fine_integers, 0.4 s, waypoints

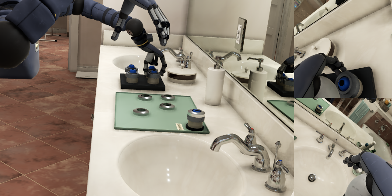R 390 -419 335, 0 0 -100, 98 -20 0, 96, tips 15 -12 123, 21 106 124, 4 106 125, -13 107 122, -28 104 102. L 604 309 68, -1 0 -100, -95 -32 1, 59, tips 15 -10 124, 24 -83 125, 6 -84 126, -10 -40 65, -22 -39 57. Base. Camera 202 -1426 497, 21 93 -29, 98 -19 8
39044,-41923,33530,-24287,-19888,49,9600,1495,-1204,12306,2111,10565,12424,396,10633,12532,-1254,10668,12163,-2815,10436,10223,60417,30893,6768,25432,-18331,-54,5876,1460,-961,12413,2386,-8319,12527,607,-8355,12560,-960,-4042,6468,-2161,-3902,5664,0,0,0

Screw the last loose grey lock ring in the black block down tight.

39101,-41914,33521,-24235,-19965,64,9600,1492,-1200,12307,2112,10562,12425,393,10631,12533,-1256,10666,12164,-2816,10434,10224,60417,30893,6768,30808,-5989,-56,5775,1454,-994,12413,2343,-8290,12527,690,-8375,12562,-966,-4043,6497,-2133,-3893,5761,-7,-2,0
